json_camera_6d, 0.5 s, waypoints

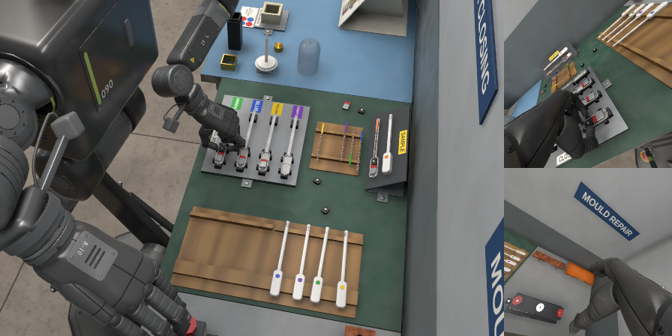R -132 148 650, 0 60 80, 93 28 -22, 96, tips 15 -12 123, 21 106 124, 4 106 125, -13 107 122, -28 104 102. L -69 -43 1393, 0 60 80, -99 -13 10, 10, tips 18 -29 107, 17 -65 108, 6 -43 74, -10 -40 66, -22 -39 59. Base. Camera 1102, 0 -60 -80
{"right": {"position": [-0.132, 0.148, 0.650], "rotation": [0.355, -0.749, 0.559, 0.935, 0.282, -0.215], "gripper": 0.096, "thumb": [0.015, -0.012, 0.123], "index": [0.021, 0.106, 0.124], "middle": [0.004, 0.106, 0.125], "ring": [-0.013, 0.107, 0.122], "little": [-0.028, 0.104, 0.102]}, "left": {"position": [-0.069, -0.043, 1.393], "rotation": [-0.167, 0.789, -0.591, -0.986, -0.132, 0.103], "gripper": 0.010, "thumb": [0.018, -0.029, 0.107], "index": [0.017, -0.065, 0.108], "middle": [0.006, -0.043, 0.074], "ring": [-0.010, -0.040, 0.066], "little": [-0.022, -0.039, 0.059]}, "base": [0.000, 0.000, 0.000]}

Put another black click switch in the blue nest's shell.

{"right": {"position": [-0.132, 0.148, 0.650], "rotation": [0.355, -0.750, 0.559, 0.935, 0.283, -0.214], "gripper": 0.096, "thumb": [0.015, -0.012, 0.123], "index": [0.021, 0.106, 0.124], "middle": [0.004, 0.106, 0.125], "ring": [-0.013, 0.107, 0.122], "little": [-0.028, 0.104, 0.102]}, "left": {"position": [-0.055, -0.060, 1.380], "rotation": [-0.118, 0.793, -0.597, -0.993, -0.103, 0.060], "gripper": 0.012, "thumb": [0.017, -0.028, 0.107], "index": [0.017, -0.066, 0.108], "middle": [0.006, -0.044, 0.074], "ring": [-0.010, -0.040, 0.065], "little": [-0.021, -0.039, 0.059]}, "base": [0.000, 0.000, 0.000]}
